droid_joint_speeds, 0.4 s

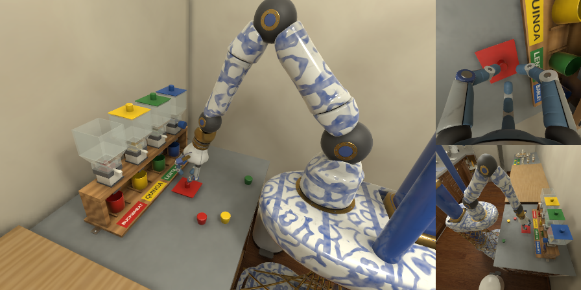R joints 6 37 1 123 22 3 18, 514 -34 76, 31 0 -95, 68 -70 22, 33, tips 0 -24 146, 21 12 147, -21 12 147. Torso joints 577. Base. Camera 209 567 609, 27 -82 -51, -93 -35 7

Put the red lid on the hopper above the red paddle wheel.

[0.02, 0.04, 0.03, 0.00, 0.00, -0.04, -0.01, 0.77, 0.000, 0.000, 0.000, 0.000, 0.000, 0.000, 0.000, 0.000, 0.000, 0.000, 0.000, 0.000, 0.000]
